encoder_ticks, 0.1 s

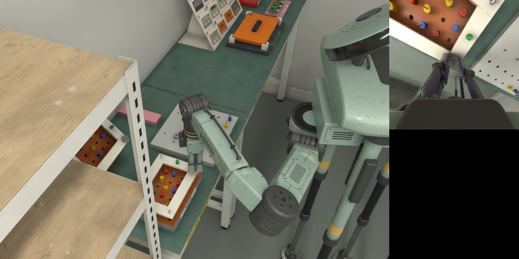R joints -73 102 69 127 -113 -99 -70, 574 40 81, 0 0 -100, 20 -98 0, 22. Torso joints 568. Base. Camera 501 898 1094, 6 -71 -71, -100 -8 0
1218,3214,2833,3493,765,926,1255,22,568,0,0,2048

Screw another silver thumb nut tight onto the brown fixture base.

1220,3209,2831,3493,767,922,1578,13,569,0,0,2048
